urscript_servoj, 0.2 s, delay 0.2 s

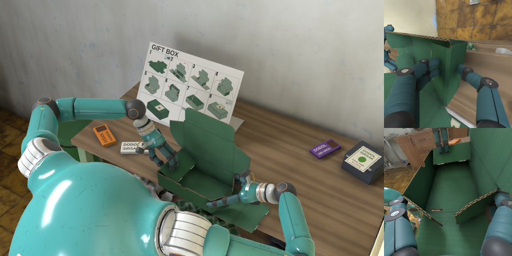R joints 49 61 -31 96 127 -62 18, 465 -128 807, -7 91 -40, 99 2 -13, 126, tips 0 -84 140, 12 83 141, -12 82 142. L joints 76 64 -52 114 93 -64 -33, 457 81 823, -1 -54 -84, 5 84 -54, 31, tips 0 24 146, 12 -24 146, -12 -24 147. Torso joints 395. Base. Camera -532 -623 2032, 65 40 -65, 52 -85 0
servoj([0.8465, 1.0664, -0.5384, 1.6824, 2.2094, -1.0737, 0.3169]) # right
rq_move(0) # right
set_thumb([0.000, -0.084, 0.140]) # right
set_index([0.012, 0.083, 0.141]) # right
set_middle([-0.012, 0.082, 0.142]) # right
servoj([1.3337, 1.1233, -0.9107, 1.9874, 1.6271, -1.1234, -0.5687]) # left
rq_move(192) # left
set_thumb([0.000, 0.024, 0.146]) # left
set_index([0.012, -0.024, 0.146]) # left
set_middle([-0.012, -0.024, 0.147]) # left
set_torso([0.395])
set_base([0.000, 0.000, 0.0000])

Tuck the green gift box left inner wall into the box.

servoj([0.8503, 1.0629, -0.5404, 1.6767, 2.2091, -1.0764, 0.3159]) # right
set_thumb([0.000, -0.075, 0.144]) # right
set_index([0.012, 0.075, 0.145]) # right
set_middle([-0.012, 0.070, 0.147]) # right
servoj([1.3206, 1.1010, -0.9163, 1.9586, 1.6315, -1.1126, -0.6085]) # left
rq_move(198) # left
set_thumb([0.000, 0.023, 0.146]) # left
set_index([0.012, -0.023, 0.146]) # left
set_middle([-0.012, -0.022, 0.146]) # left
